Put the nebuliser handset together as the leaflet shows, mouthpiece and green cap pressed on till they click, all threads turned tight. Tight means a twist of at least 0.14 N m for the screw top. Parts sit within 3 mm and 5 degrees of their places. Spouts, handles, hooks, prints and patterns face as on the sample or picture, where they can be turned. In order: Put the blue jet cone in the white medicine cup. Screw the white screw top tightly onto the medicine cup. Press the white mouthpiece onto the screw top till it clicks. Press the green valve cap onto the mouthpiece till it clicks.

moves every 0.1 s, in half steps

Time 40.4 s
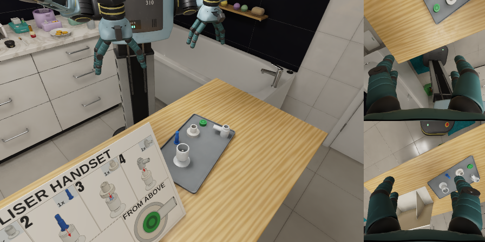C543 R458584398500600500592500539112t519434631i519566631m481566631r481434631e389542430 L527590465500600500408500461112t519566631i519434631m481434631r481566631e571549526

R498498501 L498500501
B502497500
B506492500
B508488500
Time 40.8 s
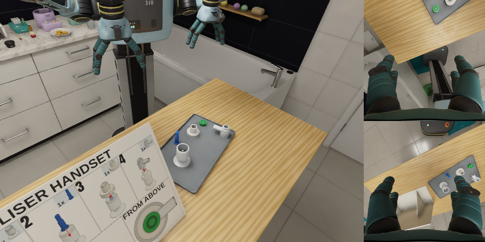C543 R457583397500600500592500539112t519434631i519566631m481566631r481434631e389542429 L527590464500600500408500461112t519566631i519434631m481434631r481566631e571549524

B506491500
R494502499 L494498499
B500499500
B500499500
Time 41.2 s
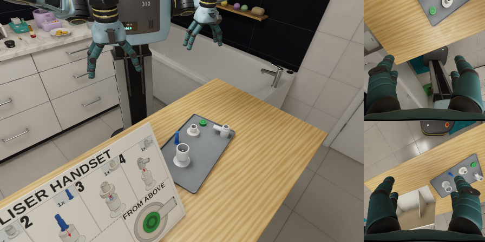C543 R455584394500600500592500539112t519434631i519566631m481566631r481434631e387542427 L524590461500600500408500461112t519566631i519434631m481434631r481566631e569549522

B501498500
B503496500
B504495500
B504494500
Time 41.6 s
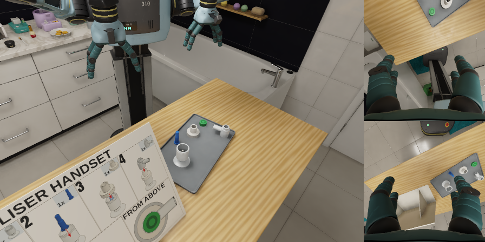C543 R454584392500600500592500539112t519434631i519566631m481566631r481434631e386542425 L523590459500600500408500461112t519566631i519434631m481434631r481566631e568549520

B504494500
B504494500
B504493500
B505492500
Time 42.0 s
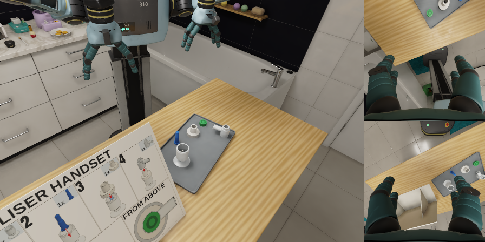C543 R452584390500600500592500539112t519434631i519566631m481566631r481434631e384542423 L522590457500600500408500461112t519566631i519434631m481434631r481566631e566549518

B506492500
B506492500
B506491500
B506491500
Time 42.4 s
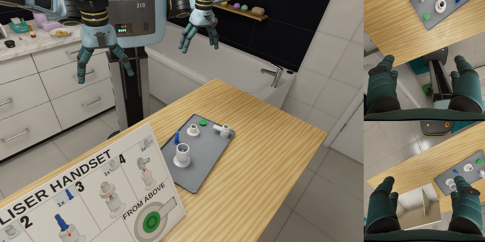C543 R450584386500600500592500539112t519434631i519566631m481566631r481434631e382542419 L519590453500600500408500461112t519566631i519434631m481434631r481566631e564549514

B506491500
B506491500
B506490500
B506491500
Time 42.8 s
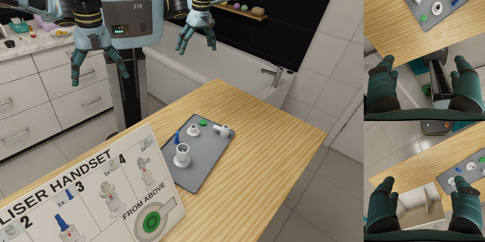C543 R448584382500600500592500539112t519434631i519566631m481566631r481434631e379542415 L517590450500600500408500461112t519566631i519434631m481434631r481566631e561549510

B505491500
B505492500
B505492500
B505493500
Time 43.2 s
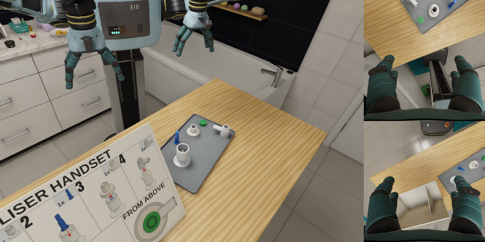C543 R445584379500600500592500539112t519434631i519566631m481566631r481434631e377542411 L514590446500600500408500461112t519566631i519434631m481434631r481566631e559549507

B505493500
B504494500
B504494500
B503495500
